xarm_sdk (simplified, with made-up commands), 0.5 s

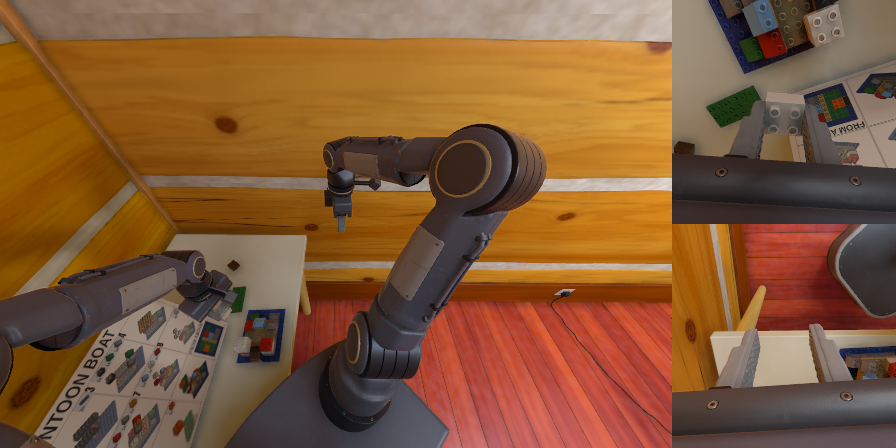R 362 -379 1034, 0 0 -100, -78 63 0, 43. L 426 10 907, 1 0 -100, -40 92 0, 30. Base. Camera 31 -55 1524, 50 -46 -73, -68 -74 0
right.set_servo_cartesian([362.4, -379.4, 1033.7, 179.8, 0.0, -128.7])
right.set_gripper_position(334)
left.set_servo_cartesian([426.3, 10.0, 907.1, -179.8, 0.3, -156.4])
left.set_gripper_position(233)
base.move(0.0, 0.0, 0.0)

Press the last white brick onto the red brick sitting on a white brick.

right.set_servo_cartesian([362.2, -379.6, 1033.7, 179.8, 0.1, -128.7])
left.set_servo_cartesian([317.4, -28.2, 868.9, -179.8, 0.2, -132.8])
left.set_gripper_position(2)
